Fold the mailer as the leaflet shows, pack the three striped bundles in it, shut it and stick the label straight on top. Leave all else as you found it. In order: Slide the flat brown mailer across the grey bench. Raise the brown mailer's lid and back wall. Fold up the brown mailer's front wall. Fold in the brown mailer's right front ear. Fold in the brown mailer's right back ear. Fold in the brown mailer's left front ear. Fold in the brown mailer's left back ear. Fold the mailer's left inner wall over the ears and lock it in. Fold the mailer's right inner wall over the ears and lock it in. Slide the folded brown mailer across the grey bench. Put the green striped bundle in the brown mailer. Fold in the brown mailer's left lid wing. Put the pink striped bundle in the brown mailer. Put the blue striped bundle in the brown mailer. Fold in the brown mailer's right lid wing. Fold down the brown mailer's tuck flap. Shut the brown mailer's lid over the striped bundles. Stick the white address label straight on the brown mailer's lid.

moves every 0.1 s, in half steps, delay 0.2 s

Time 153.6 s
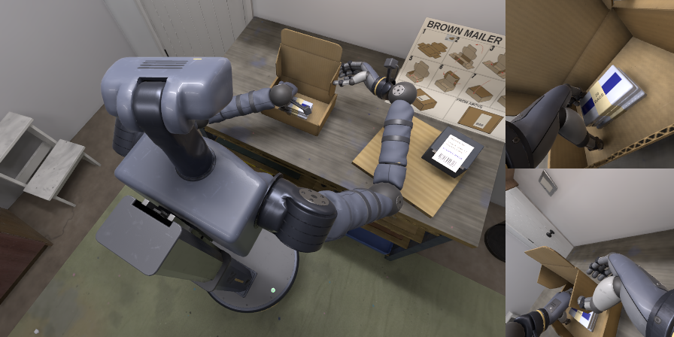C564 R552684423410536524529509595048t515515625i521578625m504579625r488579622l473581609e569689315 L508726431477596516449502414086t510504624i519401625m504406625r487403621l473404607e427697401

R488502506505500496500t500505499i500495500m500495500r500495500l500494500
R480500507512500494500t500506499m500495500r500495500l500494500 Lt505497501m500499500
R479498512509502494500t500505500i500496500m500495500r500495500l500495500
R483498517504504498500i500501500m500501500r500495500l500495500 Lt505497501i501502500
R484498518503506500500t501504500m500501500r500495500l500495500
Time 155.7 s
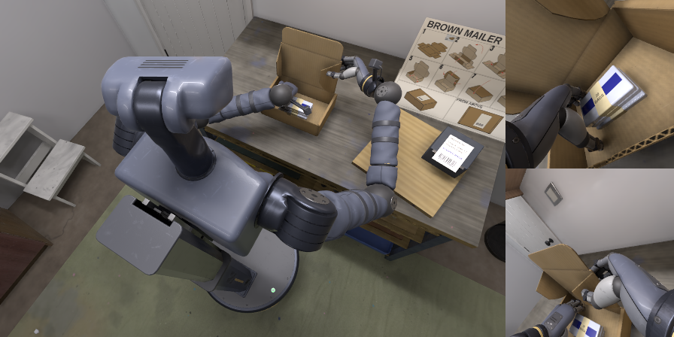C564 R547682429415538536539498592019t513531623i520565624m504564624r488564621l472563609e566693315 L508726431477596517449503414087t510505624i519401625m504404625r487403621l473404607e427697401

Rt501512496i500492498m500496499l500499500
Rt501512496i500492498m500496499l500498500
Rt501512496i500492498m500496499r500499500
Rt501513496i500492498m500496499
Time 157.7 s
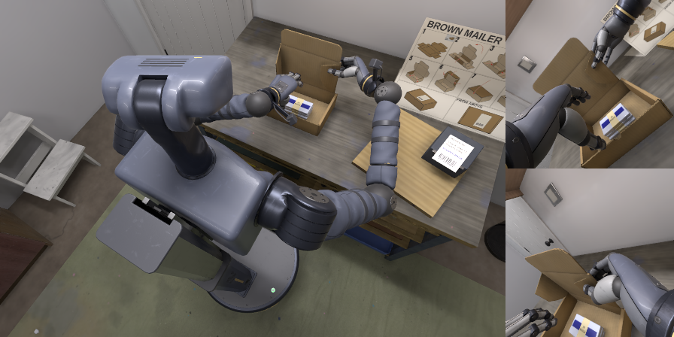C564 R547682429415537537539498592002t514540623i521557624m504557625r488557620l473555609e566693315 L512691409517591538439540431089t515505624i521401626m504401625r487401621l473401605e423696403

R479520467529500481500t502531483i501479490 L505468439516518472500
R479526467530500480500t503532483i503478490m501488494r501497499 L510468445517518470500
R479528467531498481500t503533482m501487494 L517466456517518470500
R480530470530498482500t502534481 L524462463517518473500
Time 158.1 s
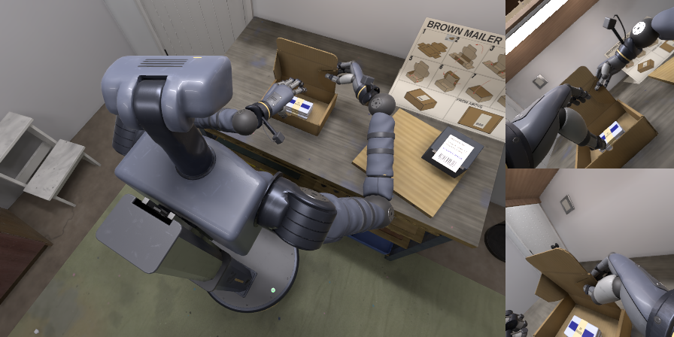C564 R544683424419539544538476589001t513540623i517557625m504557625r487557620l472554609e564698306 L513683396541579545442561446089t515505624i521401626m504401625r487401621l473401605e419698401

R481530471530500482500t502535480 L532458469517518473500e505494506
R480534473531500481500t502536479m500487493 L527468480513514479500
R481536476531498481500 L512488494
R482538477530498480500 L502500501500502497500
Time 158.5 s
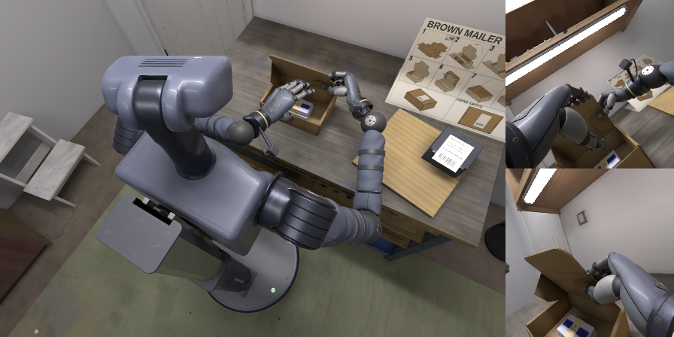C564 R540686417425538554533451581001t515540623i522556625m504556625r488556620l473554609e556706298 L519673387563561548451579463089t515505624i521401626m504401625r487401621l473401605e419699400

R484540481530500480500
R489532487522500487500
R495522496509500494500
hold
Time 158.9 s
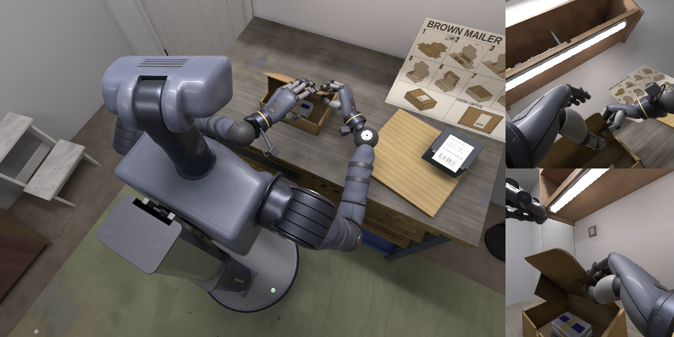C564 R537692412430535563524429566001t515540623i522556625m502556625r488556620l473554609e543713294 L520670386567557547453582466089t515505624i521401626m504401625r487401621l473401605e419699401

Rt501536479r500497499
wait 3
L500502503
L500502500
hold
hold
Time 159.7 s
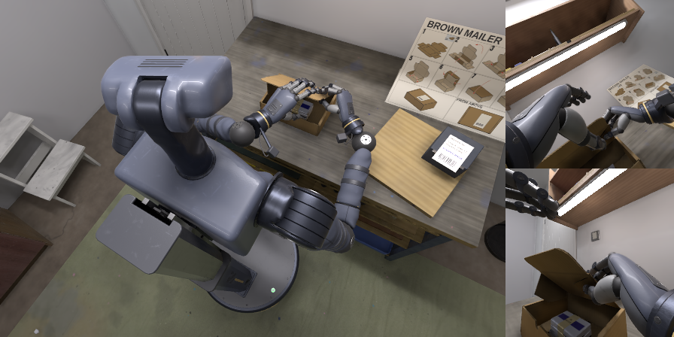C564 R536693411431533564522425562001t514540623i522556625m502556625r488556620l473554609e540714294 L520670386567558547453582466089t515505624i521401626m504401625r487401621l473401605e419699401

Rt500536479m503486493 L502508507m500501500r500502500l500499499
L508534526t500491500i500508500m500509500r500510500l500505502
L515560543500498500500t500488500i500511500m500512500r500513500l500506503
Rt499536479m498488493r500496499 L512568538t500489500i500510500m500512500r500513500l500508504e463504500
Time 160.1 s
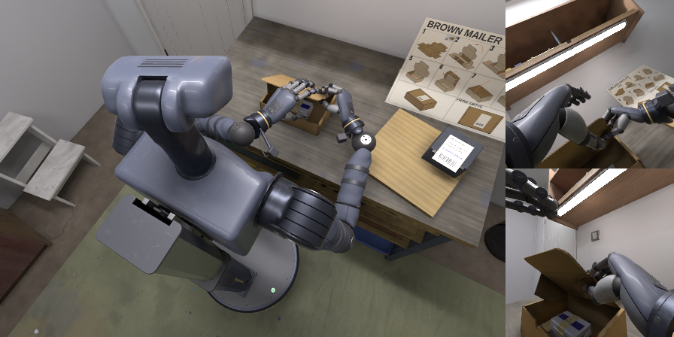C564 R536693411431533564522425562001t514540623i522556625m503556625r488556620l473554609e540714294 L520670386567557547453582466089t515505624i521401626m504401625r487401621l473401605e418699401

L505562521t500490500i500510500m500512500r500512500l500514502e469506495
R501508506497500500500 L497550500t500490500i500510500m500512500r500512500l500511501e477510488
R501506508494500501500 L491542489t500490500i500500499m500512500r500511500l500512500e483514483
R503500510493500502500m500487494r501495498l502498499 L494538488t500491500i500496500m500499500r500505500l500505500e487514483
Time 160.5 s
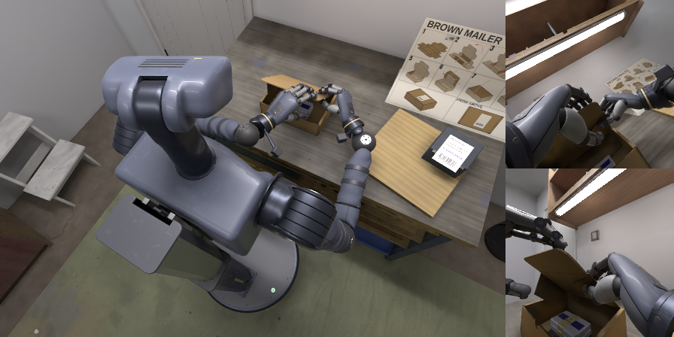C564 R537693411431534564522425563001t514540623i522556625m505556624r488556620l473554609e540715294 L523683393567557548454582466061t515492625i521414626m504416625r487418621l473412609e411700400

R505494506495500504500 L498536489t500502500i500501500m500501499r501500500e493510485
R505492504495500504500i498484492m501488494 L503534490t501497499i500506500m500504499r500501500
R505492504495502504500t503540477i498486493 L506536492t501487497i499512499m500509498
R503492502498502503500 L510534500499500502500t502476494i499516498m500512497r500504499
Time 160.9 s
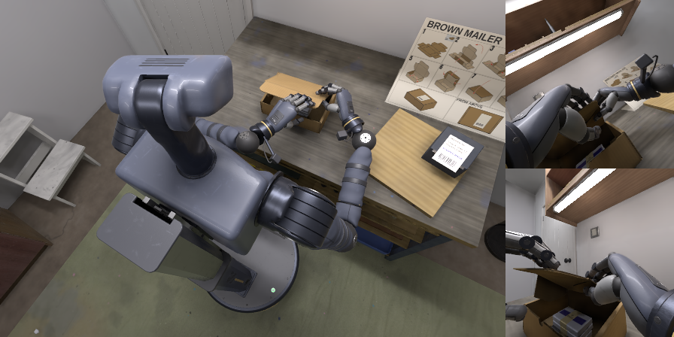C564 R537694412430535562523428566001t511537624i522552624m503555625r488556621l473556609e542714294 L522690391567557548454582467051t515482625i521414626m504418626r487422622l473423609e408702397

L514532505t501484496i500512499m500510498r501504499
Rt505541477i498488494m501489494l502496499 L515530506t500494499i500509499m500511499l500504500
Ri497489494 L516530509t499506502i500501500m501507500r500501500l500505500
L517526515t499513503i500495500m501504500r500500501
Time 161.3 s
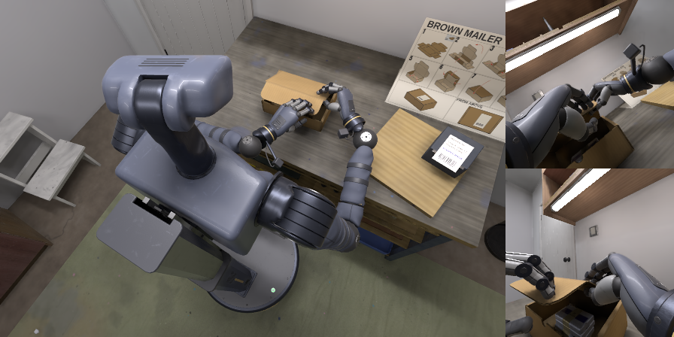C564 R537693413430536562524430567001t510536624i523551623m504555625r488557621l473557610e543713294 L523696391567557549454582467023t517463620i521428625m504424624r487425621l473423609e408704395

Ri499487494m500490495r500493497 L517522520t499505502i500500501m500505500l500501500e509494509
Ri499486493l502495498 L517520525t500500501i500502500m500503500e509492511
Rt506539478m500489494 L517516525t500495500i500504500m500503500r500501500
L511510518t500506502i500500501m500499501r500503500
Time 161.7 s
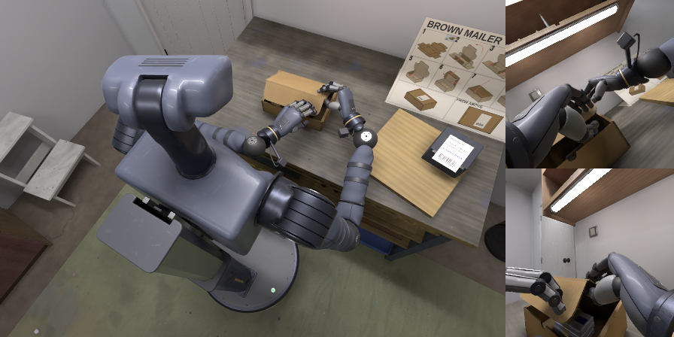C564 R537692413430536562524430567001t510537623i522552624m505555625r488557621l473557610e544713295 L527700393567557548454582467029t515472623i521428625m504430624r488426621l473427609e409704395

Ri501484492l502497499 Li500499501m500498501r500504501
hold
R496504499 Lr499502501
R496506499500498500500i503482491 L499506504
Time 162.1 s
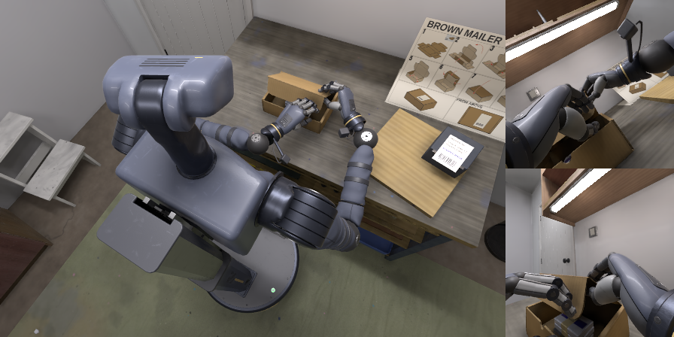C564 R538692413430535562524430567001t511538623i517554624m504555625r487556620l472555609e544713295 L529702396566557548454582467029t515474624i521430626m504431625r488429621l473427609e410703396

R492514494509498494500 L502516507
R489522487517500490500 L504528508
R487530483521500488500i499483492r501494497l500499500 L500532503r500499501
R487532483522500487500 L497534498r499496501
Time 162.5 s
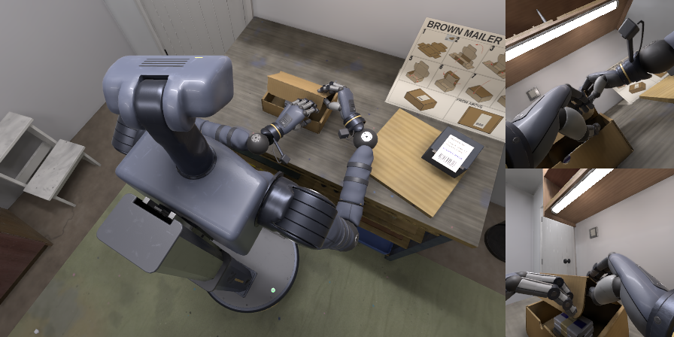C564 R537693413431534563523427565001t512538623i521554624m504555625r487556620l473555609e542714295 L529703397566557548454582467032t515476625i521430626m504430625r487431621l473427609e410703396

R489532485522500487500 L497530498r499494501
R489534485522498487500i497485492l501497499e478506499 L497526498e498502496
R491536486521498485500e494502495 L498520499r499493502
R491536489519500487500t505537479i498483492e499500494 L500514500r499493502
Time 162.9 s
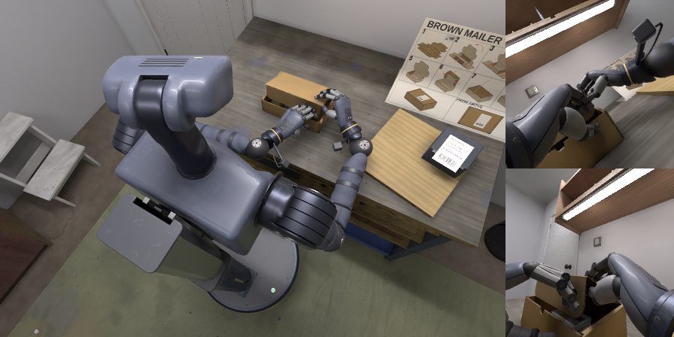C564 R536698410434529569516416551001t512538623i523554624m504555625r487556620l473555609e532717296 L528709396566557548453582467032t515476625i521430626m504430625r488433621l473427609e409705393

R493528492511500491500i499480491m501487494 Lr499492502
L502500501r499491502
Rt503536479i493483492r501494497 Lr499490502
Ri496481491 Lr499489502
